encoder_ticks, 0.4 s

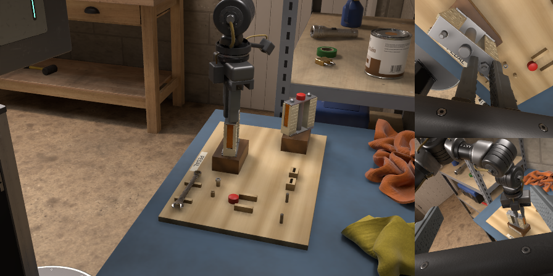R joints 102 44 -53 142 -51 -8 -36, 399 -36 496, 36 90 -23, 91 -40 -15, 110. L joints 108 22 -115 95 -71 15 31, 553 190 144, 0 0 -100, 76 -65 0, 16. Torso joints 762. Base. Camera 963 -623 558, -44 77 -46, 87 50 1
3209,2545,1449,3661,1473,1953,1637,110,3273,2298,739,3126,1245,2216,2400,16,762,0,0,2048

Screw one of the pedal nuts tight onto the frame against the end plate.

3210,2545,1449,3660,1473,1954,1637,110,3268,2299,749,3123,1235,2214,3028,16,761,0,0,2048
